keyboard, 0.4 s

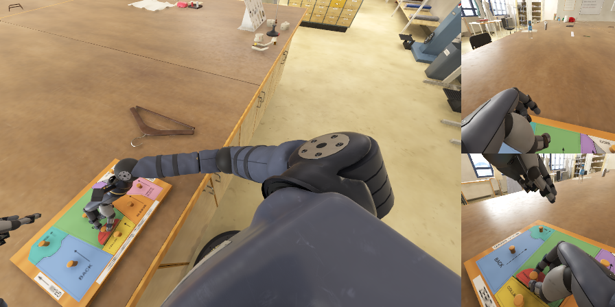R -413 551 86, 0 76 -64, -100 -1 -1, 3, tips 15 32 124, 16 56 126, 7 45 63, -10 43 56, -22 41 51. L -543 426 88, -5 81 59, 100 0 9, 24, tips 15 -20 124, 15 -74 126, 7 -43 74, -10 -41 66, -21 -39 59. Base. Camera 594, 0 82 57, 100 0 0

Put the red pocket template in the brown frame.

R> d1 f9 x3
